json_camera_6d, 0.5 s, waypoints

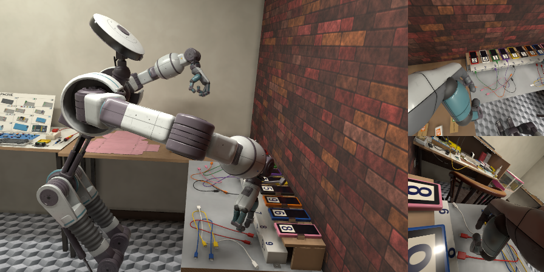R 149 348 1175, -8 97 24, -62 14 -77, 4, tips 24 41 133, 26 76 136, 9 55 93. L -45 -246 1855, -38 89 -25, -88 -43 -21, 9, tips 24 -37 133, 26 -80 135, 9 -54 93. Base. Camera 707, 6 -96 -28
{"right": {"position": [0.149, 0.348, 1.175], "rotation": [0.779, 0.213, -0.590, -0.622, 0.142, -0.770], "gripper": 0.004, "thumb": [0.024, 0.041, 0.133], "index": [0.026, 0.076, 0.136], "middle": [0.009, 0.055, 0.093]}, "left": {"position": [-0.045, -0.246, 1.855], "rotation": [0.296, -0.139, -0.945, -0.876, -0.434, -0.211], "gripper": 0.009, "thumb": [0.024, -0.037, 0.133], "index": [0.026, -0.080, 0.135], "middle": [0.009, -0.054, 0.093]}, "base": [0.000, 0.000, 0.000]}

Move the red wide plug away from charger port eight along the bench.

{"right": {"position": [0.144, 0.358, 1.231], "rotation": [0.847, 0.190, -0.496, -0.526, 0.169, -0.834], "gripper": 0.004, "thumb": [0.024, 0.041, 0.133], "index": [0.026, 0.075, 0.135], "middle": [0.009, 0.055, 0.093]}, "left": {"position": [-0.045, -0.245, 1.855], "rotation": [0.295, -0.138, -0.946, -0.877, -0.431, -0.210], "gripper": 0.010, "thumb": [0.024, -0.037, 0.133], "index": [0.025, -0.080, 0.135], "middle": [0.009, -0.054, 0.093]}, "base": [0.000, 0.000, 0.000]}
